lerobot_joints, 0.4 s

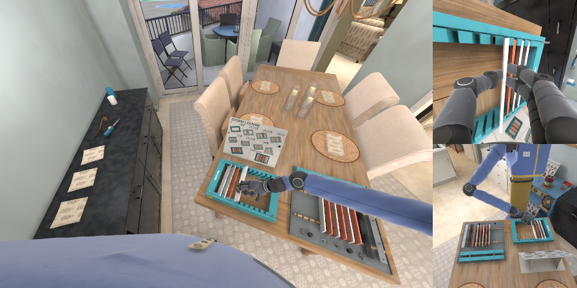R joints 58 43 -102 110 -30 -9 49, 539 11 86, -2 64 -77, 1 77 64, 1, tips 0 -13 176, 15 11 177, -15 10 178. Torso joints 928. Base. Camera 130 21 975, 61 23 -76, 35 -94 0
{"j1.pos": 57.7, "j2.pos": 43.2, "j3.pos": -101.5, "j4.pos": 110.4, "j5.pos": -30.4, "j6.pos": -9.4, "j7.pos": 49.0, "grip.pos": 1, "thumb_x.pos": 0.0, "thumb_y.pos": -13.0, "thumb_z.pos": 175.7, "index_x.pos": 15.2, "index_y.pos": 10.5, "index_z.pos": 177.3, "middle_x.pos": -15.2, "middle_y.pos": 10.4, "middle_z.pos": 177.8, "t1.pos": 927.5, "forward.pos": 0.0, "left.pos": 0.0, "turn_left.pos": 0.0}

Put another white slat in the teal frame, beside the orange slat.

{"j1.pos": 56.0, "j2.pos": 41.3, "j3.pos": -102.4, "j4.pos": 108.9, "j5.pos": -27.2, "j6.pos": -12.1, "j7.pos": 47.7, "grip.pos": 0, "thumb_x.pos": 0.0, "thumb_y.pos": 7.6, "thumb_z.pos": 165.4, "index_x.pos": 15.2, "index_y.pos": -4.0, "index_z.pos": 170.8, "middle_x.pos": -15.2, "middle_y.pos": -6.2, "middle_z.pos": 170.2, "t1.pos": 927.8, "forward.pos": 0.0, "left.pos": 0.0, "turn_left.pos": 0.0}
